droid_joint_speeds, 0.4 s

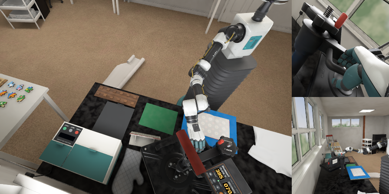R joints 40 44 63 57 -50 -25, 626 -574 296, 43 0 -90, 90 1 43, 47, tips 15 16 124, 21 77 125, 4 78 125, -13 78 122, -28 80 109. Torso joints 426. Base. Camera 808 -934 1124, -54 15 -83, 20 98 4

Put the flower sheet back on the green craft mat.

[-0.28, 0.21, 0.48, -0.08, -0.07, 0.51, 0.51, 0.000, 0.000, 0.000, 0.000, 0.000, 0.000, 0.000, 0.000, 0.000, 0.000, 0.000, 0.000, 0.000, 0.000, 0.000, 0.000, 0.000, 0.000, 0.000]
